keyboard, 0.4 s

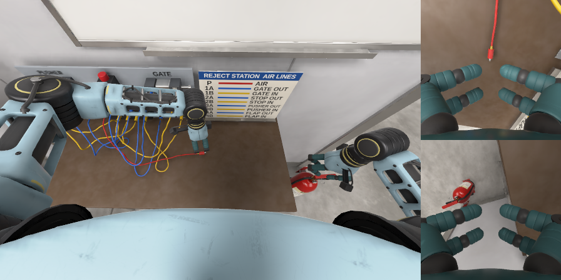R 390 545 162, 0 100 0, -95 0 31, 20, tips 19 -18 109, 19 18 109, -19 18 109, -19 -18 109. L -46 559 288, 0 100 -2, -23 1 97, 20, tips 19 18 109, 19 -18 109, -19 -18 109, -19 18 109. Base. Head 1 62. Camera 676, 0 88 47, 100 0 0

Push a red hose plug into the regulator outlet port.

L> d9 f55 s1 e2
